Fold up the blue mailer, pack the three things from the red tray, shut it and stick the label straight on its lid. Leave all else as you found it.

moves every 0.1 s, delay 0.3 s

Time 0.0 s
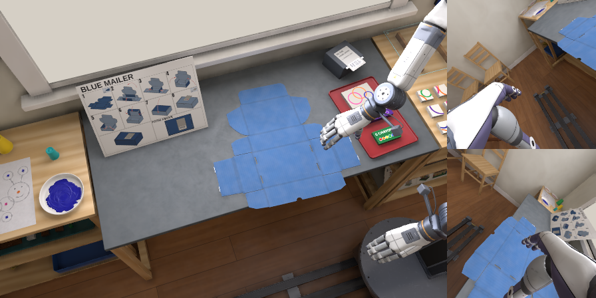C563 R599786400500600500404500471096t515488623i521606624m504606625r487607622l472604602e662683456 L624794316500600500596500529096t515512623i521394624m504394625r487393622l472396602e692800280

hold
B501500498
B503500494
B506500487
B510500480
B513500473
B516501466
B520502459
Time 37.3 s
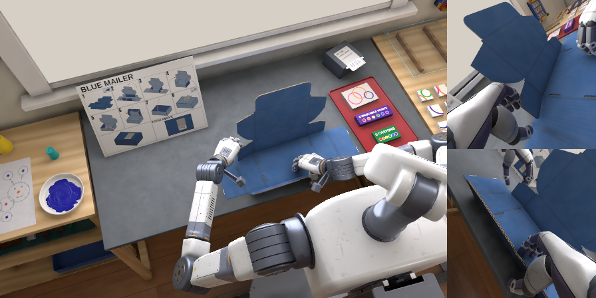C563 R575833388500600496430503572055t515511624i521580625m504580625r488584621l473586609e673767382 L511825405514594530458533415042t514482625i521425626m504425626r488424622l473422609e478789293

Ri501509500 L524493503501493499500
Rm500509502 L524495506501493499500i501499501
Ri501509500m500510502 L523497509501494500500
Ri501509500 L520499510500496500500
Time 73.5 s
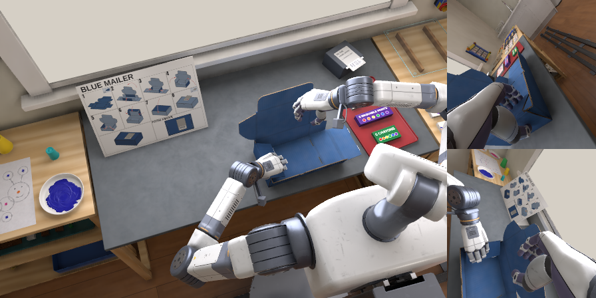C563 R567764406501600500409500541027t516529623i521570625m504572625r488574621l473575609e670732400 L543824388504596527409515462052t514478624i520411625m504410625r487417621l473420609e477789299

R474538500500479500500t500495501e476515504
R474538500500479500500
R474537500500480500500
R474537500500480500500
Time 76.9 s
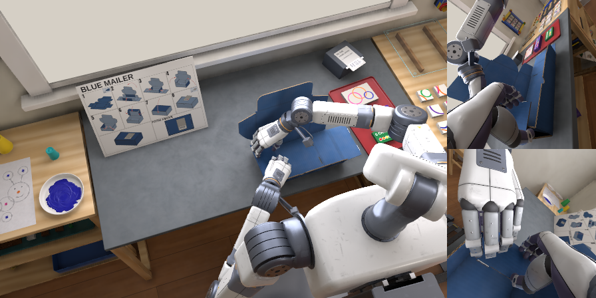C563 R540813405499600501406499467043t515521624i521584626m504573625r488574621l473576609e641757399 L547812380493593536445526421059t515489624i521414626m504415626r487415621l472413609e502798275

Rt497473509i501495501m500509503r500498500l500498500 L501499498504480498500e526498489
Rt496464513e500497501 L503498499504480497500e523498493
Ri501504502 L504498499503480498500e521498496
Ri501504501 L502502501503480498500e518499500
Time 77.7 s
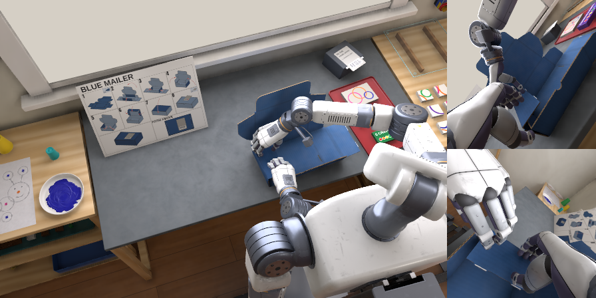C563 R540813405499600502406500467036t515522624i521572625m504573625r488574621l473576609e641756400 L548810378478591536498537407060t515490624i521415626m504415626r487415621l472413609e528798264

Ri501498500 L494511518e475507525
L495509514e475505521
Ri501497500 L497513507e476502515
L498515503e481501509
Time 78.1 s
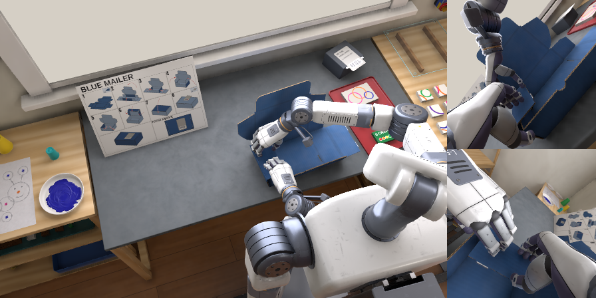C563 R540813405499600502406500467038t515521624i521576626m504573625r488574621l473576609e641756400 L547817383475590536510539409060t515490624i521415626m504415626r487415621l472413609e526800270

L497514501i500502499e489500504
Ri500501500 Lt501494500i500502500r500504500l500504500
Lt501486500i499507500m500505500
Ri500503500 Lt501480498i499510500m500507500
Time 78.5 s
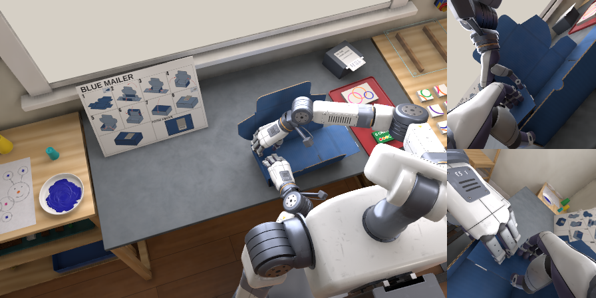C563 R540813405499600502406500467036t515521624i521571625m504573625r488574621l473576609e641756399 L546819386475589538510541409064t515492624i521413626m504413625r487415621l472413609e517801276

Lt501488499i499507500m500506500
Ri500504501 Lt500496500i500506501r500501500l500501500
Rt500496500i500508501m500503500r500503500l500503500 Li500506500m501506501
R501502501t500490500i500516501m500511500r500510500l500507500
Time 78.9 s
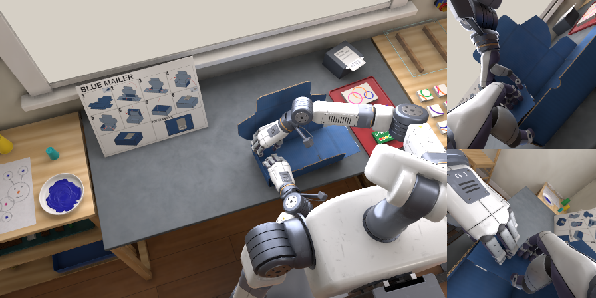C563 R540813405499600502406500467036t515521624i521570625m504573625r488574621l473576609e641756399 L547819386475589539510542410058t515486624i521412625m504412624r487419621l472417609e516801276

R501496501i500519501m500513500 Lr500501500l500501500
R502485503i500519500m500512500l500506500 Lt500498500i500505501
R506473506500499499500i500509499m500503500 Lt500499500i500504501m500505501
R514463507500503500500i500497500m500498500l500502500 Li499503500m500504501
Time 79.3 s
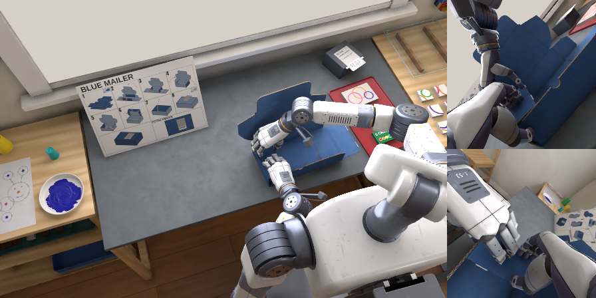C563 R541813405500600502406501467042t515517624i521573625m504576625r488577622l473579610e641755400 L546819386475589539510542410059t515486624i521412625m504412624r487420621l472418609e516801276

R522460506500510501500i500493500 Lt500500499
R525462504500516502500
R525467503499519502500m500499500 Lt500501500
R524470502499520502500i500499500e533482497 L497510500i500502500
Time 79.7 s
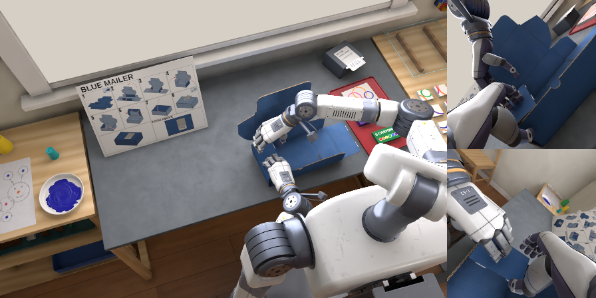C563 R544804406501600502405501468061t515511624i521590625m504585625r488584621l472585609e645751401 L547819386476589539510542410059t515487624i522413626m504413625r487420621l472419609e516801276

R523471503499520502500 L496509500
R523471503499520502500i500499500
R523471502499520502500 L497508501
R522472502499519502500 L497508501t500498500
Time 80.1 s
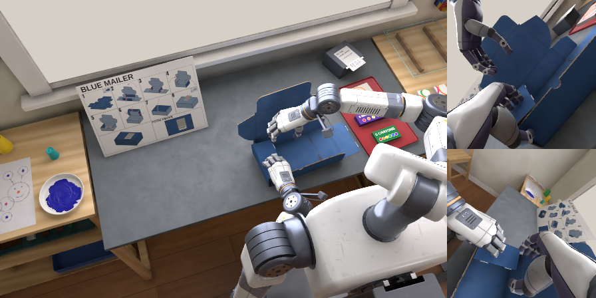C563 R554789407498600502400498492058t515511624i521584625m504583625r488584621l472585609e659744400 L547819386475589539510542410061t515489624i521413625m504413624r487420621l472419609e516802276

R520472504499519502500 Li499503500
R514472507499520502500
R505472511500520502500
R489474518500520501500
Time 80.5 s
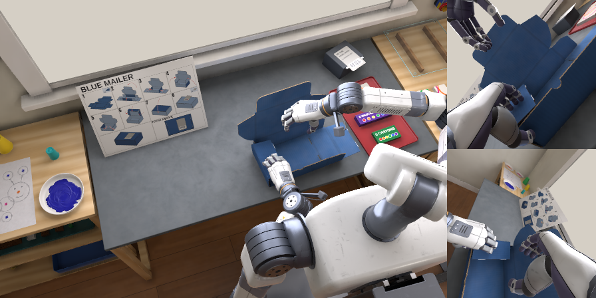C563 R564777407495600503402495519057t515511624i521583625m504583625r488584621l472585609e671739398 L546819386475589538510542410061t515489624i522413625m504413624r487420621l472419609e516802277

R474476525500520501500 Lt500499500
R463476530501520501500 Li500502501
R460477532501519501500e451484519
R464480528501517501500
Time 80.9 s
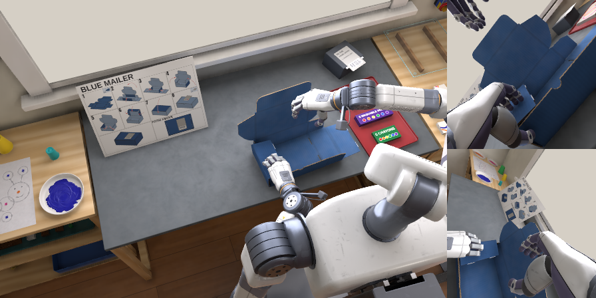C563 R566765411493600504411492546057t515511624i521583625m504583625r488584621l472585609e673734398 L546819386475589538510541410061t515489624i521413625m504413624r487420621l472419609e516802277

R472485523501513501500 Lt500497500i500503500
R483492514501508501500 Lt500493500i500505500m500505501
R493497507 Lt500492500
R498501502
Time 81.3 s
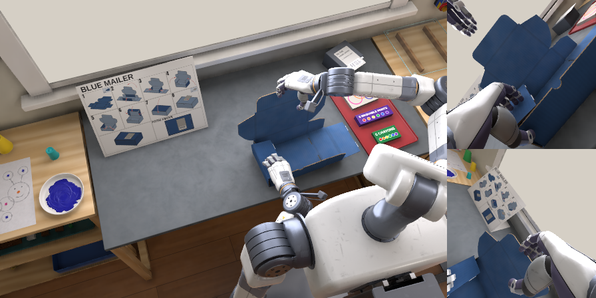C563 R552756423493600506427490567057t515511624i521583625m504583625r488584621l472585609e655729405 L546819386475589538510542410062t516490624i521413626m504413625r487420621l472419609e516802277

Lt500495500
Lt500498500i500503500m500504501
hold
R499501502 Lt500499500
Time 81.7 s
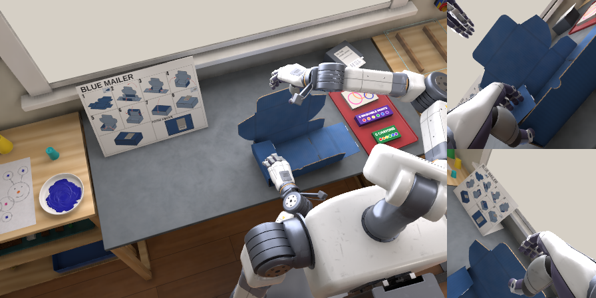C563 R548753426493599508432489572057t515511624i521583625m504583625r488584621l472585609e649728406 L546819386475589538510542410059t516487625i521413625m504413625r487420621l472419609e516802277

R499502503 Lt499500500i500502500m500503501
hold
R498502503
hold
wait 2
